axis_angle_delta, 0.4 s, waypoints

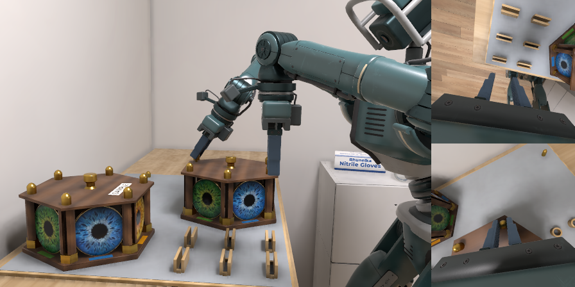R 555 -88 156, 53 -18 -83, -32 -95 0, 17. L 386 288 206, 0 0 -100, -6 -100 0, 36. Base. Camera 467 1045 373, 3 -99 -17, -100 -4 1

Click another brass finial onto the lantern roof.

right position: 0.0 0.0 -0.6; rotation: 0.52 0.85 -0.06 0.4; gripper: 0.0
left position: 0.0 -0.1 0.0; rotation: -0.71 -0.28 -0.64 0.3
base: 0.0 0.0 0.0
